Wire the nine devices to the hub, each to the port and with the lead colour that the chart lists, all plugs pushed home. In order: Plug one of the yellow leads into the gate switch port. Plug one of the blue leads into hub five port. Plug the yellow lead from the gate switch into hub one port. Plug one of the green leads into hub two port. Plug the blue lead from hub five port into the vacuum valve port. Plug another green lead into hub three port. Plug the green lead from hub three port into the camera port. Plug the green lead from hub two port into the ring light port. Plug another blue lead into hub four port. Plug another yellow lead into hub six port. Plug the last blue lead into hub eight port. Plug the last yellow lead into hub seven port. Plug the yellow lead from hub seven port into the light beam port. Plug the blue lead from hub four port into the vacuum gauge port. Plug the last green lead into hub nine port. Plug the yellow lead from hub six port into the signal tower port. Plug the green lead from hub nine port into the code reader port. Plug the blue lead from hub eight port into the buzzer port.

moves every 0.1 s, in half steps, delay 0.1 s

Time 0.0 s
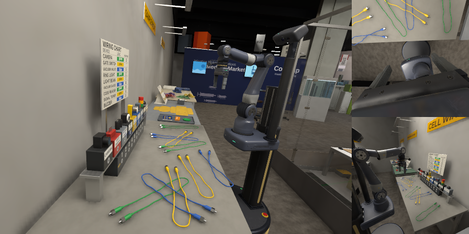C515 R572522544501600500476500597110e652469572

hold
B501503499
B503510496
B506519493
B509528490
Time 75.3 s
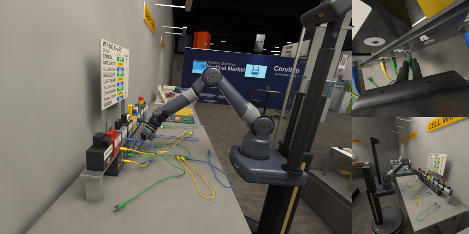C515 R454608462452579463502544590012e545504480

R482496502500502504500
R482496502
R484494504
hold
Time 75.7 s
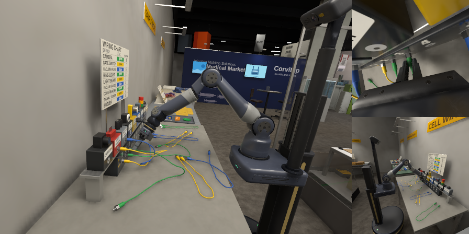C515 R452608462452579463502544590012e544505480

hold
R494496503500502504500
R502498502500500500515
R504498502500500500512
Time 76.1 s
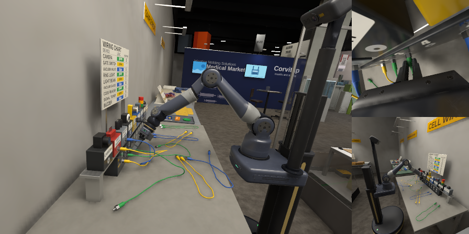C515 R452608462453580462502544590012e544505480

R504500500
hold
R504494502
R515476510
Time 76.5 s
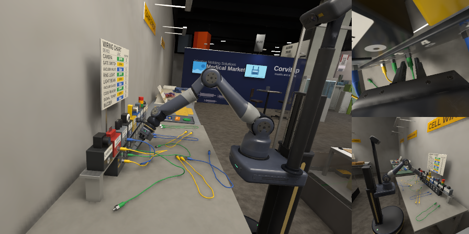C515 R452608462453580462502544590024e544504480

R528454517
R539428512502494500500
R544408499506488499506
R544396475510482501500
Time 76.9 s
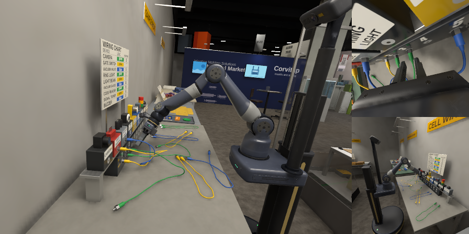C515 R457599464453580462500543590024e550497481

R541396449512478501500
R534416420512472503500
R527440395514468502500
R519462379515468504500
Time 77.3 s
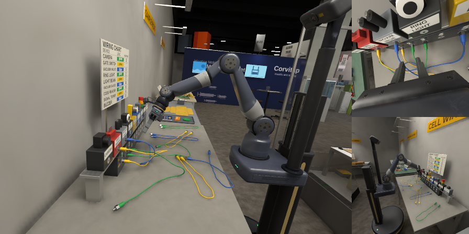C515 R465578454458582462485535592030e563485475

R515478374515470506500
R511490372513470507500
R506498371513470507500
R504504369513470507500
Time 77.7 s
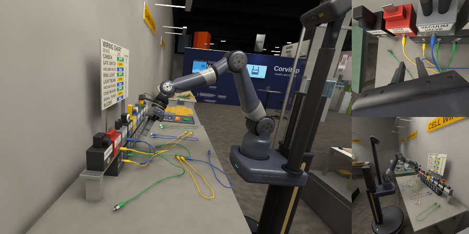C515 R469572427463585462462524590030e566484464

R503512375511470507500
R499524377509468509500
R493538382509468511500
R483564399509470511500
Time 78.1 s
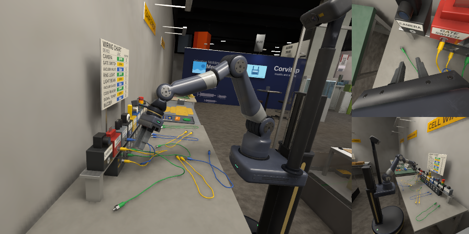C515 R469575402467587462444514581030e561491451

R476588422509472511500
R470596447507478509500
R470592463503482508500
R476574478501490506500
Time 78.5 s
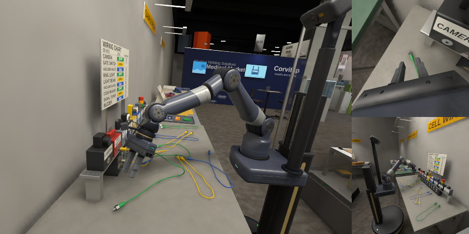C515 R464594380469587462425503566030e551506439

R482554484500496504500
R491526491
hold
hold
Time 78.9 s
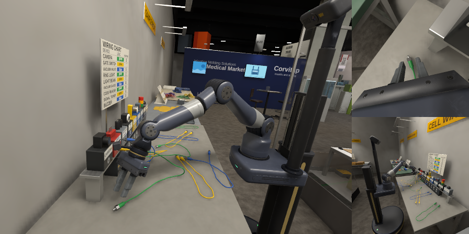C515 R460606375469587461422500562030e546517435

R502498504
R502502504500498500493
R510522503500492500500
R516542502500488500500
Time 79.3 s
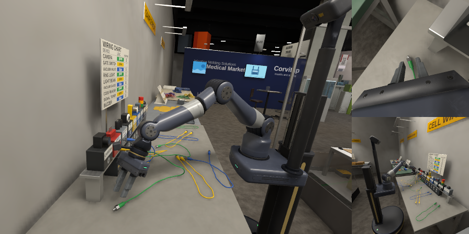C515 R460606375469587461422500562030e546517436

R512542503500490500500
R504528502
R502518502
R502514502
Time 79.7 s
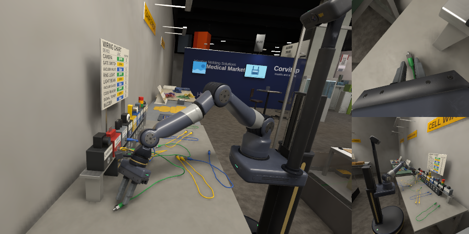C515 R462615376472587459418500557023e544520435

R502508502
R502506502
R502504502
hold
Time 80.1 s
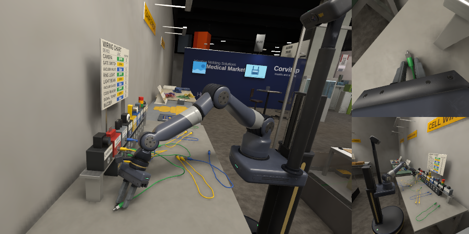C515 R462617376472587459418500557023e543522435

hold
R502498502498500500477
hold
hold
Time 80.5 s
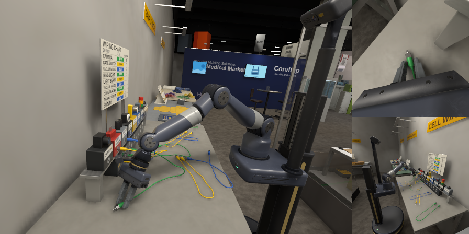C515 R463618376472587459418500557018e543522435

hold
hold
hold
R502470504500502502500
R503442508500506502500
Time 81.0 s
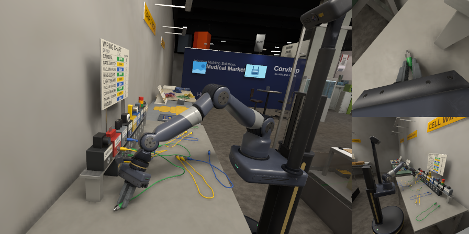C515 R463618376472587459418501557012e543522435

R510424523500524500500
R519424542502544498500
R524428558502560498500
R527440565500568498500
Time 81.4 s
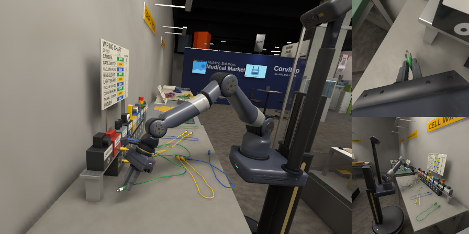C515 R464604380465587465429500571012e550509437

R528446569500572498500
R524446570502572498500
R499450564502566498500
R470458558502556500500
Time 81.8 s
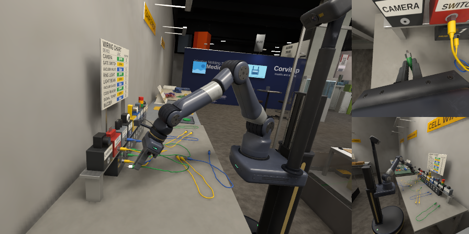C515 R469590396453588490480501598012e560496440

R452474537500534500500
R451490515500514500500
R468498505
hold
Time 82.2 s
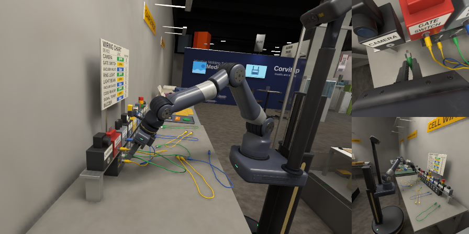C515 R460586402452588501502500600012e557499441

hold
R502496502
R500498500
R499498488
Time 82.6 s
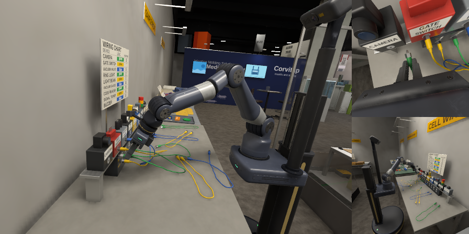C515 R459586403452588501502500600012e556500441

R497498472
R494498462
R492498459
R489498469
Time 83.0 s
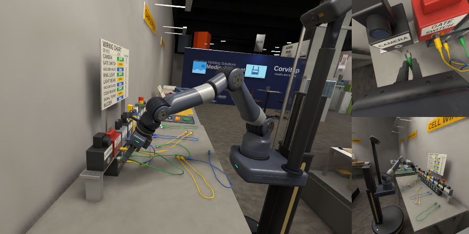C515 R458586396452588501502500600012e555503438

R486496483
R487496495
R490498501
R490498503
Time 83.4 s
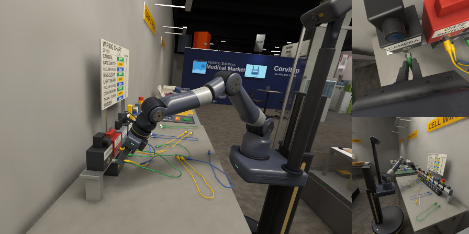C515 R455586392452588501502500600012e553508435

R488496501
R488494501
R486494501
R482494502
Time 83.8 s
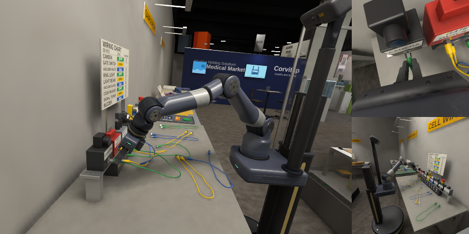C515 R453586392453588501502500600012e551510434

R480494502
R482494502499498506500
R484492502
hold
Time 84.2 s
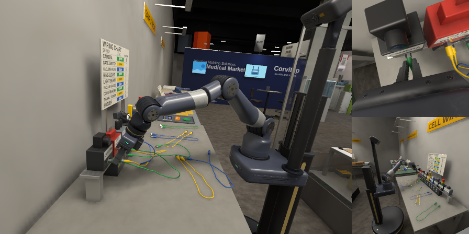C515 R452586392454589501502500600012e550512434

hold
R492496501498500504500
R500498502500500502514
R502498502500500502512
hold
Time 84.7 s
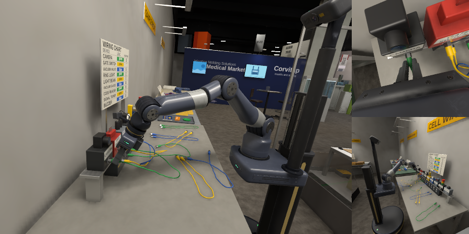C515 R451586392454589501502500600015e549512434

hold
R504492502
R514474502
R529456507500498500500
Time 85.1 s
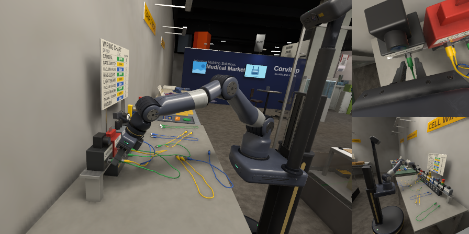C515 R451586392454589501502500600024e550512434

R542452532500492500500
R549460563500488500506
R552478593500482500500
R554498609500478500500
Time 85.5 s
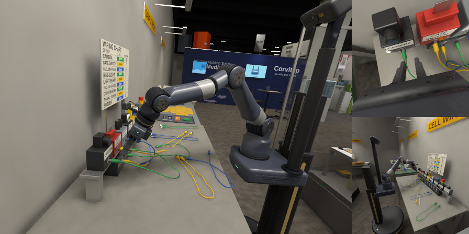C515 R459577399453588499497500600029e557498440

R553508617500478500500
R551510619500476500500
R547512616500476500500
R545516620500476500500
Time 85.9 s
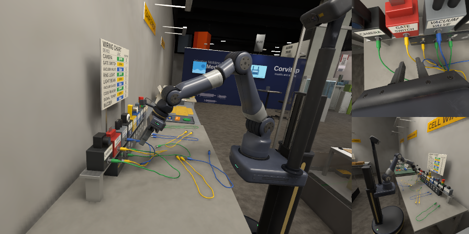C515 R470578423453588490480500598030e568485456

R541520618500476500500
R537524621500476502500
R531530617500476502500
R527532618502476500500
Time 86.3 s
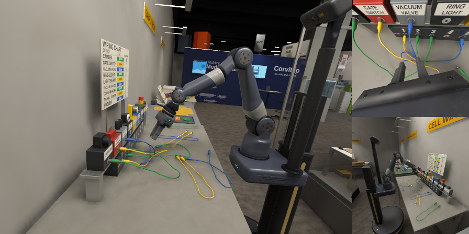C515 R478582449455587481463500593030e573479469

R523538618502476500500
R518540617500476500500
R514544615500476500500
R512546615500476502500
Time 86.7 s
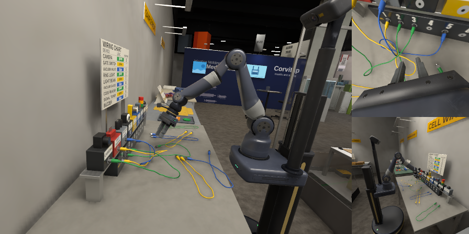C515 R483590475459587473447501585030e570481481

R511548603500478502500
R507548588502480500500
R500546556502486500500
R495540527500492500500
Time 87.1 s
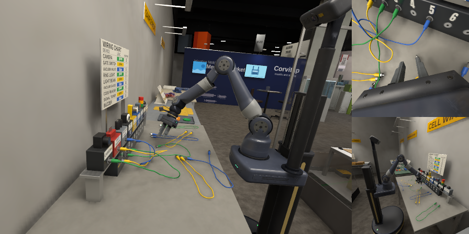C515 R485601498463587466433500575030e563489495

R495524511
hold
R502498500
hold
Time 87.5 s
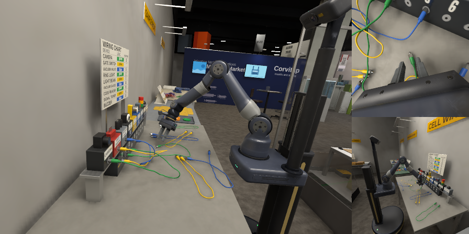C515 R483606501464587465431501572030e559493499

hold
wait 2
R502498498
hold
hold
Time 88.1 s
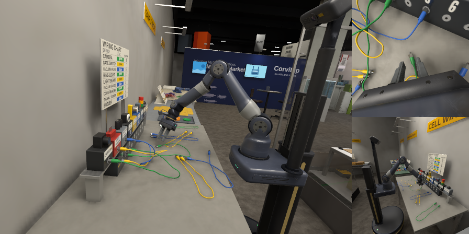C515 R484606501464587465431500572030e559493499

hold
R494524499500496502493
R486546498500492502500
R490544499500494500500
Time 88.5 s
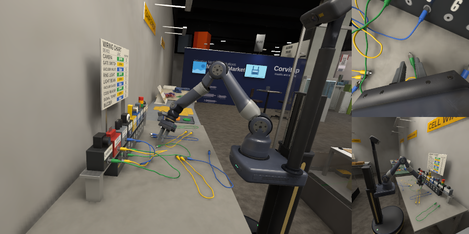C515 R483610501464586464429500571023e558494499

R498528500
R502518500
R502514500
R500510500
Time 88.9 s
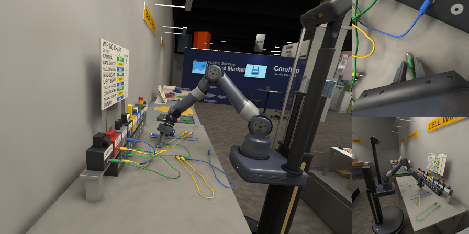C515 R482616501465586464428500569023e553499501

R502508500
R502504500
R502502500
R502502500500498500477
hold
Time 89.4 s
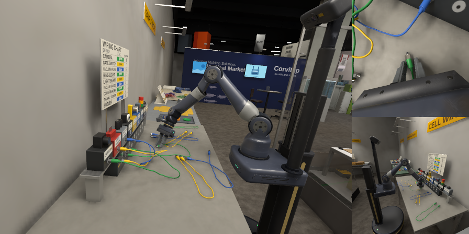C515 R481618501465586464428500569023e553500501

hold
hold
hold
hold
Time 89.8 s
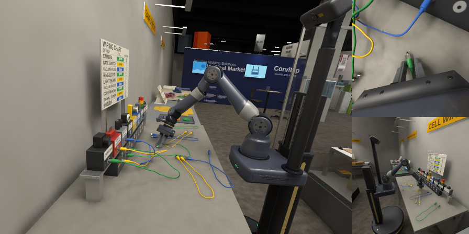C515 R481618500465586463427500569023e552501501

hold
hold
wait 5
R500474500502502500500
R499446494502506500500
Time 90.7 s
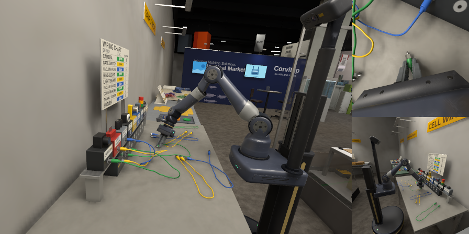C515 R482618500465586463427500569012e552501501

R493426471500520500500
R488424447500536500500
R482432429502548498500
R480444422500554498500
